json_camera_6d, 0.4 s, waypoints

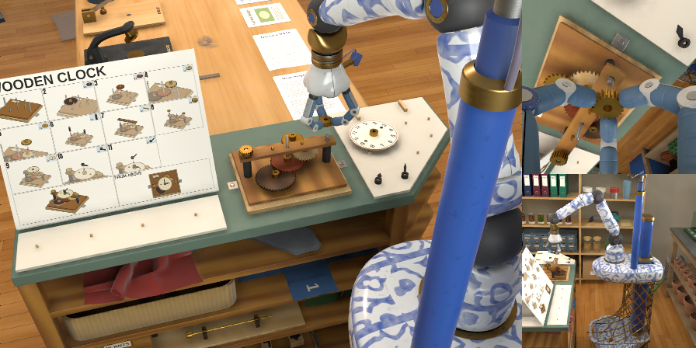R 135 -104 1268, 6 75 66, 25 63 -74, 24, tips 0 -21 132, 17 9 132, -17 9 131. Base. Camera 1788, -5 -76 -65
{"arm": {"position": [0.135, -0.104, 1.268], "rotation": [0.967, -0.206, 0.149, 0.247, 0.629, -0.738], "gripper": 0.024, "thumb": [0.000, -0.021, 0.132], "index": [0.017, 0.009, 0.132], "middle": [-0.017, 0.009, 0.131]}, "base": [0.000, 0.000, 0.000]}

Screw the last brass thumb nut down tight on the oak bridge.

{"arm": {"position": [0.138, -0.094, 1.278], "rotation": [0.968, -0.203, 0.147, 0.244, 0.629, -0.738], "gripper": 0.009, "thumb": [0.000, -0.015, 0.128], "index": [0.008, 0.004, 0.126], "middle": [-0.008, 0.004, 0.126]}, "base": [0.000, 0.000, 0.000]}
